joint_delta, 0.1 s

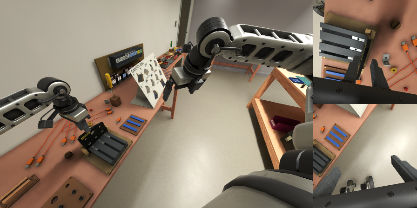R joints 115 70 -95 131 -91 87 -118, 387 -251 311, 37 0 -93, 0 -100 -1, 110. L joints 75 30 -75 83 -104 95 3, 506 141 160, 0 0 -100, 74 67 0, 26. Torso joints 479. Base. Camera 118 -35 541, 70 -31 -64, -41 -91 0

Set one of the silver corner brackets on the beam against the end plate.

R500500500500500500501500 L487593516593514510548516 B500500500
